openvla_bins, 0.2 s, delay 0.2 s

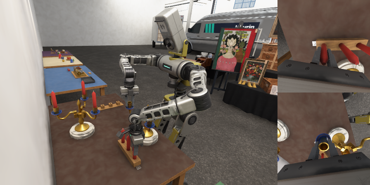R -60 76 973, 0 93 37, 96 -10 26, 28. L -21 305 775, -4 92 38, -30 -38 88, 20. Base. Camera 1418, 4 -92 -38

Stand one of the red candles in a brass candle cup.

128 128 128 127 203 158 47 128 128 128 128 128 128 38 128 128 128
